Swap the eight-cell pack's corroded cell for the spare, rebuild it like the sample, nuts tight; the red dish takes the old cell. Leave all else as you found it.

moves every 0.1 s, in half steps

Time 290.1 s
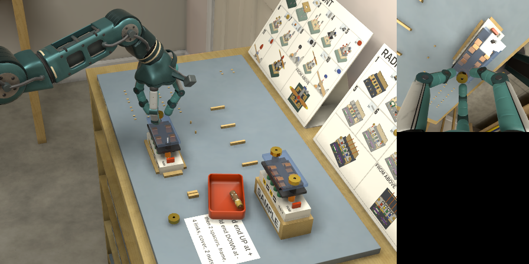C537 R480699531501600500410501457032t500476653i521512653m479512652e410648487

R499502498
hold
hold
R498500501500502500500t500503500i498499500m502499500
Rt500508500i493496500m507496500
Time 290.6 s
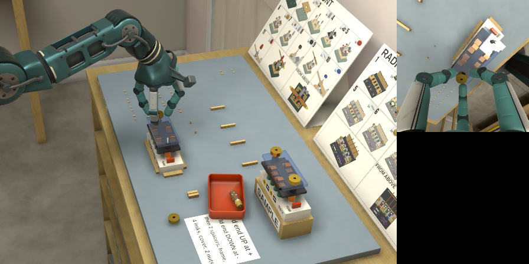C537 R480699531501600500409500458031t500476653i521512653m479512652e409648487

R501500502500506500500t500506500i495497500m505497500
R501500502500516500500t500504498i495497498m505497498
R500500500499554503500t500506496i492496495m507496495
R500500500499590503500t500509495i489493493m511494493
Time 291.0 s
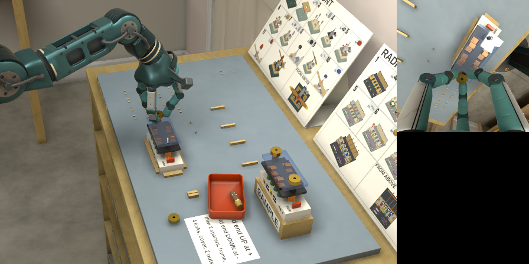C537 R480699531499600500403499476019t500481652i515509651m485509651e410647488

R501498502500608500500m510494495
R501498502499612498500i491495495m509495495
R503498501499614498500
R503496501499612498500
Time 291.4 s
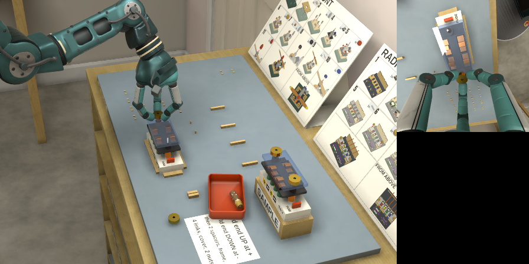C537 R480700532500600500416500554018t500482651i514508651m485509651e416642497

R503496501500612500500
R503498501500612500500
R503496501500612500500
R503496501500604500500
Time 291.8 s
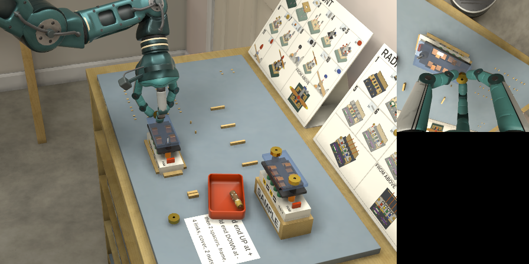C537 R480700532500600500483500599018t500482651i514508651m485509651e428629507

R502496499500568500500
hold
R500498500501504502500
R500498500
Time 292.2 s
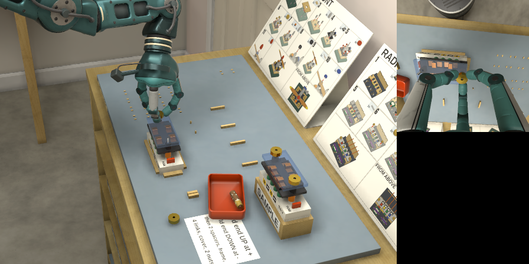C537 R480699532500600500513500599018t500482651i514508651m485509650e434622510

hold
Rt500506497i494496497m506496497
Rt500502499i498498499m502499499
R500500500500498500500t500499500i501500500m499500500
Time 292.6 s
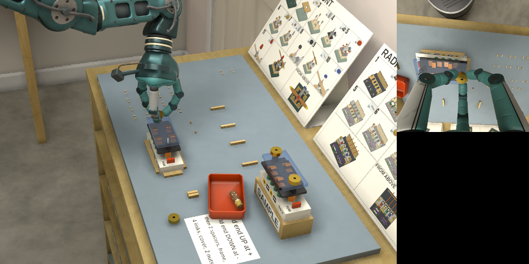C537 R480699532500600500513500599019t500481652i515509651m485509651e434622510

R499500498500494500500t500499500m499501500
R499498498500482500500t500498500i501501500m498501500
R498500501500446500500t500498500
R498500501500410500500i501500499
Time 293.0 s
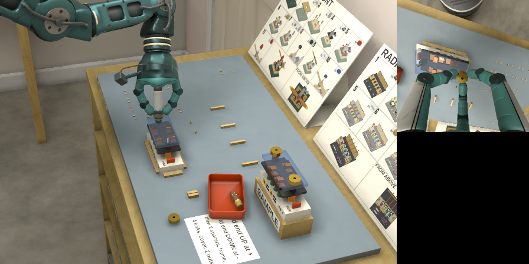C537 R480699532499600500485500599024t500478652i516510651m483510651e430626508

R497500499500392500500
R497500499499388498500t500499500i502501500m499501500
R499500498501388497500t500498500i503502501m498501501
R499500498500388500500i503502501m497502501
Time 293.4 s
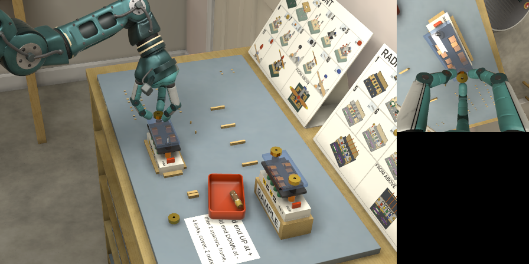C537 R480699532500600500417500555027t500477652i519511651m482511651e417640499

R499502498500388500500i503502501
R499502498500388500500t500499501i502501501m498501501
R499500498500390500500
R501498497502398499500
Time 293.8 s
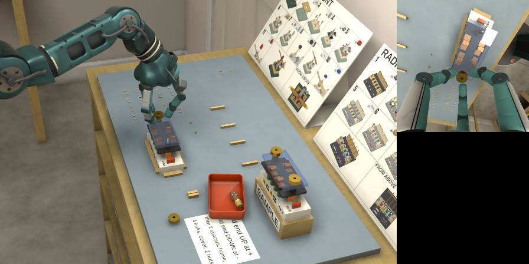C537 R480699532500600499403499477032t500476653i521512652m479512652e410647490

R502500499502434499500
R502500499501474497500
hold
R500500500500500500500
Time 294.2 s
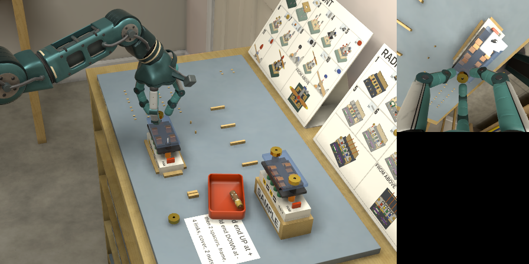C537 R480699532501600500409501458032t500476653i521512652m479512652e410648487

Rt500503500i498499500m502499500
Rt500508500i494496500m507496500
R500500500501502502500t500504500i497498500m503498500
R500500500501506502500t500505498i494496497m506496497
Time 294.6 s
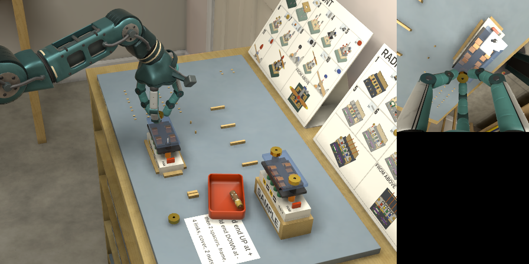C537 R480699532500600500409500459022t500481653i517510652m483510652e410648487

R500500500500514500500t500508496i490494495m510494495
R498500501498548501500t500509496i489494495m511494495
R498500501498588501500t500506497i493496497m508496496
R500500500500608500500t500507497
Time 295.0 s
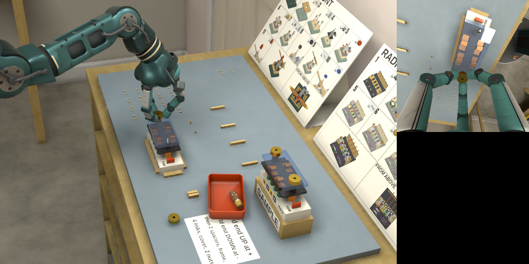C537 R480699532499600500400499503018t500482652i515508651m485509651e411646490

R500500500499612498500t500508497i492495496m509495496
R501498502499614498500t500509496i490494495m510494495
R501498502500614500500m511493494
R503498501500612500500
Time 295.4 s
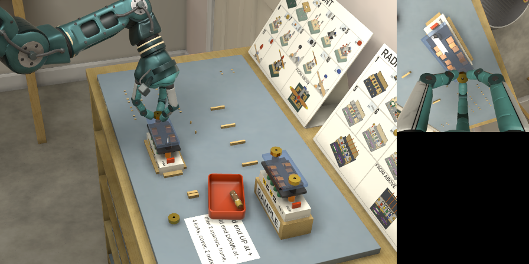C537 R480699532500600501435500576018t500482652i515508651m485508651e418639500

R503498501498612501500t500509496
R501498502500612500500
R501498502500606500500
R500498500500570500500
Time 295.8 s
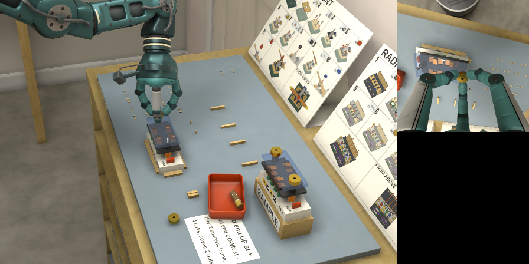C537 R481699532500600500508500600018t500482652i515508651m485508651e431625509

R499498498500528500500
R499498498t500508497i492495496m508495496
Rt500506498i494496497m506496497
Rt500505498i495496497m505496497
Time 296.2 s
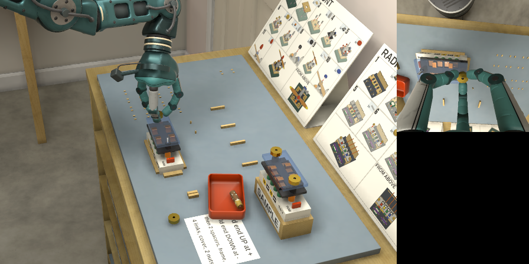C537 R480699532500600500513500599018t500482652i515509651m485509651e433622510

Rt500502499i498499499m502498499
R500500500500498500500t500500499i500500499m500500499
R500500500500494500500t500499500i501500500m499500500
R499498498500484500500t500498500i501501500m499501500
R499500498500450500500t500498500i502501500m498501500
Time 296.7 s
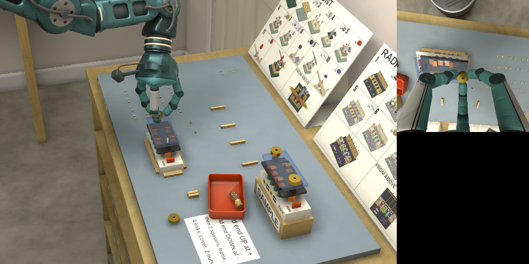C537 R480699532500600500507500600022t500480652i517510652m484509652e432623509

R498502501500412500500t500497500i502501500m498501500
R497502499500392500500m498501500
R497500499500390500500
R499500498500388500500t500499500i501501500m498501500
